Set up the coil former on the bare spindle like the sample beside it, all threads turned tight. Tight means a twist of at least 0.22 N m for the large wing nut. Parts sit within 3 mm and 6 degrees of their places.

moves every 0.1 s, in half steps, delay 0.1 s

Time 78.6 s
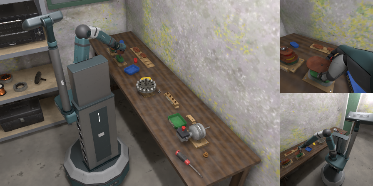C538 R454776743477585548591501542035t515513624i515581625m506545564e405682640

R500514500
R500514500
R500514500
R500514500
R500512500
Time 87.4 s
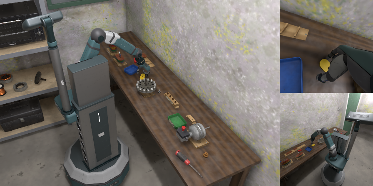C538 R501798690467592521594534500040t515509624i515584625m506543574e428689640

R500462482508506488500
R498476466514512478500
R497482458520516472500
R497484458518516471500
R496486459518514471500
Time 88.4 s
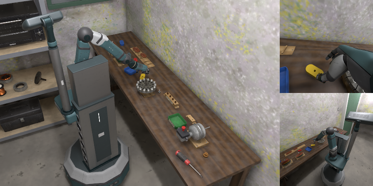C538 R502786676507589545599499486040t515509624i515584625m506543574e410681628

hold
hold
R498524520511504499500t500501500i500499500
R497546537523510499500t500505500i500495500m500500499
R497552537523510499500t500501500i500499500m499500500
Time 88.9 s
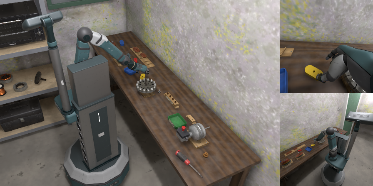C538 R502788677510587549599498483040t515509624i515584625m506543574e411682629

R497542524514506499500t500506500i500494500m500500499
R498524511508502499500t500499500i500501500m500500501
hold
R499500501
R497500500500500500500
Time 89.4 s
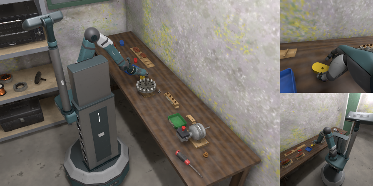C538 R502796683513580558598500478035t515512624i515581625m506543575e420684634

R500502500t500505500i500495500
R500514500m500500499
R500526500i500495500
R500528500t500504500i500495500
R500518500t500504500i500495500
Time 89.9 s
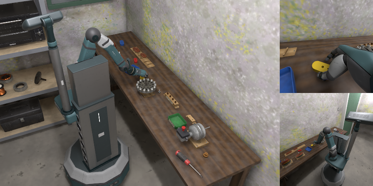C538 R501799683513580558598500478030t516516624i515578625m506543574e422685635

R500510500i500495500
Rt500504500i500495500
Rt499504500i500495500
Rt499504500i500495500
Rt499505500i500495500
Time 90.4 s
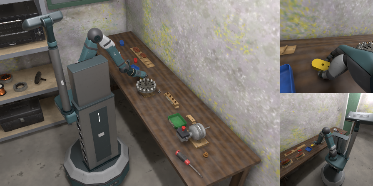C538 R501801683513580558598500478022t516520625i515571626m506543574e424686636

Rt499501500i500499500
Rt499506499i500494499m500500499
Rt500512498i501489497m500500497
Rt500516497i502485496
Rm500500497
R500498500t500516496i502485496m500500497
R500482500m500500497
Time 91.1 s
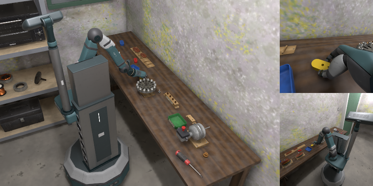C538 R501801683513580558598500478019t516522625i516567625m506543571e424686636

R499462504500498500500t500514497i501487497m500500497
R489446525500492500500t501509498i501491498m500500497
R478442550500486500500t501507499i501493499m500500497
R469440569500482500500i501492498m500500497
R462438576500480500500t501509499i501491498m500501498
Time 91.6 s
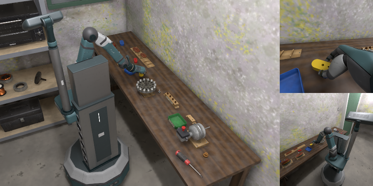C538 R499792688510581558599500483019t516522624i515568626m506544566e416683633

R457438579500480500500t500511498i501489497m500501498
R452440578500478500500t501513497i502488497
R447444578500478500500t501514497i502487497m500501499
R443448580500478500500t501515496i502486496
R437458580501478499500t501516497i502485496
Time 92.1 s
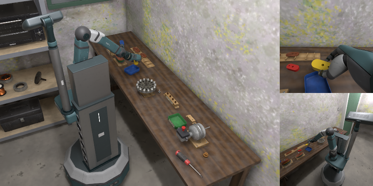C538 R488776707500581559600499502019t516522624i516568625m506545563e405681630

R433466582501476499500
R427478580500476500500
R423486578500476500500
R417498576500476500500
R414504573501476499500
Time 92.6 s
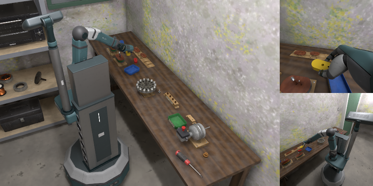C538 R470768727488581557597499523019t516522625i516568626m506545563e402680631

R411510568503476500500
R410512562501476501500
R418512553500480500500
R432510541500482500500
R458506524
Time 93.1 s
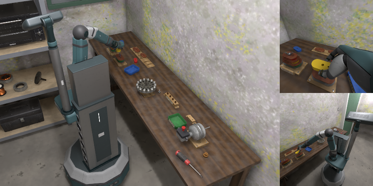C538 R448770744477581554590498542019t516522625i516568626m506545563e402681635

Rt501513497i501487497
Rt501509498i500491498
Rt501507498i500493498
Rm500500501
hold
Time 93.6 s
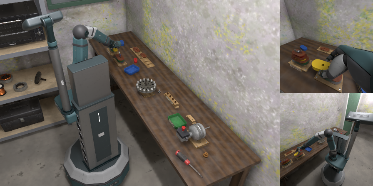C538 R443771746474581553589498546020t516522624i515568626m506545563e401681637

Rt501508499 B496500496
B485500486
R501500499 B473501474
B468501468
B477501475
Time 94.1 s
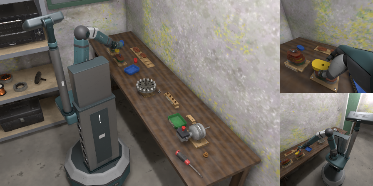C538 R450771741476581553590498544020t516522624i515568625m506545564e405681632

R497500503
hold
hold
hold
hold
